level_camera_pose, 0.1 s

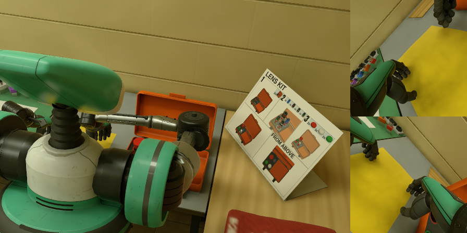R -246 888 988, 1 100 -4, 1 4 100, 46, tips 15 17 125, 21 77 125, 4 78 126, -12 78 122, -27 80 109. L -440 928 1033, -1 100 -4, -42 -4 -91, 49, tips 15 -16 124, 21 -83 125, 4 -77 125, -12 -78 122, -28 -80 109. Base. Camera 950, 3 60 80, 100 -5 0
R439722497501600496501504600046t500500500i500500500m500500500r500500500l500500500 L390732508499600496458496409049t500500500i500500500m500500500r500500500l500500500 B500500500

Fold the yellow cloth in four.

R437732497500600496501504600046m500499500 L390732508499600496458496409041t500499500i500502500m500500501
